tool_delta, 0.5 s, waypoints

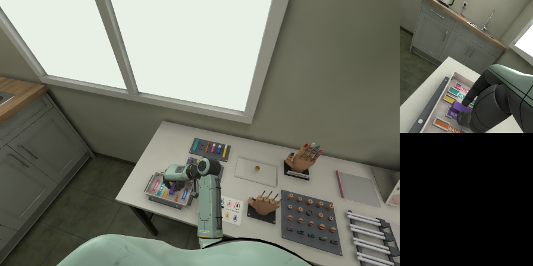R -128 806 371, -19 98 -4, -92 -16 35, 5, tips 19 39 148, 21 71 150, 8 54 76, -14 51 68. Base. Head 41 49. Camera 847, 0 75 66, 100 0 0

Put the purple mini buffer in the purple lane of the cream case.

R498498512500500502495t501508498i501492498m500500500r500500500 B500500500 E499500
